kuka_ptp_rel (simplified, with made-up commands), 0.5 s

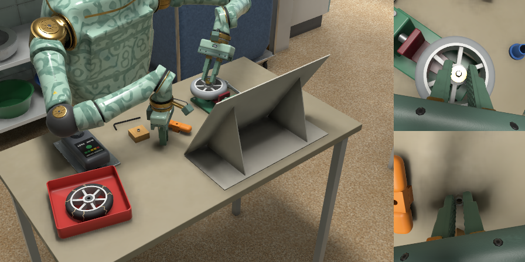R joints 78 34 -69 111 118 -129 -94, 476 -140 833, 0 0 -100, 51 -86 0, 12. L joints 81 60 -68 131 -111 76 -34, 432 127 912, 11 -57 -82, -98 -19 -1, 21. Torso joints 220. Camera 1387 -1023 1799, -53 60 -60, 76 65 -1

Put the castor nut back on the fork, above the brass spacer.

R: GRIP(0.1)
L: PTP_REL {A1 0.07, A2 -0.17, A3 0.02, A4 -0.77, A5 0.28, A6 0.11, A7 -0.70}
L: GRIP(0.0)
